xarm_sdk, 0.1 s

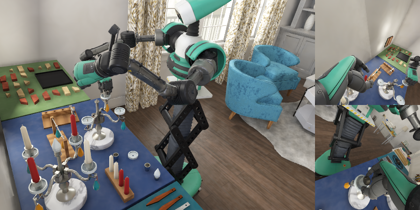R 468 -52 264, 1 4 -100, -78 62 2, 20, tips 15 22 124, 15 71 126, 6 44 74, -10 40 66, -22 39 60. L 552 371 552, -13 -68 -72, -98 18 0, 14, tips 15 -26 124, 16 -68 126, 6 -43 74, -10 -40 66, -21 -39 59. Base. Camera 562 1089 891, -29 -80 -52, -95 29 9
right.set_servo_cartesian([467.7, -52.3, 264.2, 178.9, 2.4, -128.4])
right.set_gripper_position(180)
right.move_thumb(14.6, 22.2, 124.3)
right.move_index(14.7, 71.2, 125.7)
right.move_middle(6.1, 43.9, 73.8)
right.move_ring(-10.1, 40.5, 65.7)
right.move_little(-21.7, 38.9, 59.7)
left.set_servo_cartesian([551.5, 370.8, 552.3, -179.8, -44.0, -100.7])
left.set_gripper_position(127)
left.move_thumb(14.8, -26.2, 124.1)
left.move_index(15.6, -67.7, 125.7)
left.move_middle(6.5, -43.4, 73.9)
left.move_ring(-9.9, -40.2, 66.1)
left.move_little(-21.5, -39.1, 59.3)
base.move(0.0, 0.0, 0.0)

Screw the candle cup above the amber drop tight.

right.set_servo_cartesian([467.0, -52.4, 263.9, 180.7, 2.2, -99.8])
right.set_gripper_position(184)
right.move_thumb(14.5, 22.1, 124.3)
right.move_index(14.5, 70.7, 125.7)
right.move_middle(6.0, 44.1, 74.2)
right.move_ring(-10.1, 40.5, 66.4)
right.move_little(-21.5, 39.0, 59.7)
left.set_servo_cartesian([551.0, 370.7, 552.2, -179.8, -44.0, -100.8])
left.set_gripper_position(132)
left.move_thumb(15.0, -25.9, 124.2)
left.move_index(15.5, -67.5, 125.6)
left.move_middle(5.7, -43.6, 73.8)
left.move_ring(-9.9, -40.2, 66.2)
left.move_little(-21.3, -39.1, 59.3)
